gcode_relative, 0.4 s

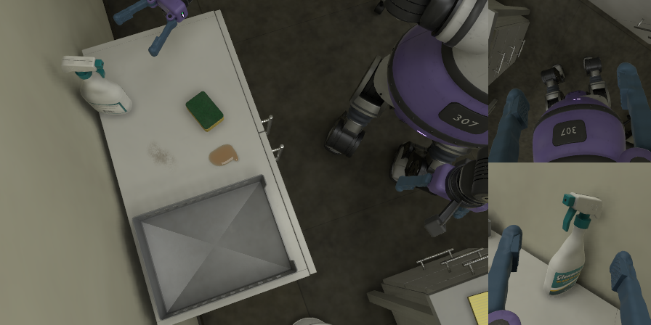R 358 -775 233, 95 -30 -7, -30 -95 0, 100. L 438 -75 311, 0 0 -100, 0 -100 0, 100. Camera 683 -347 1046, -20 -9 -98, -44 90 0

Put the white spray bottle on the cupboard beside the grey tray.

T1 G91 G1 X47.1 Y-44.0 Z-38.1 A1.1 B2.8 C6.4 S89.9
T2 G91 G1 X-0.1 Y-0.1 Z0.0
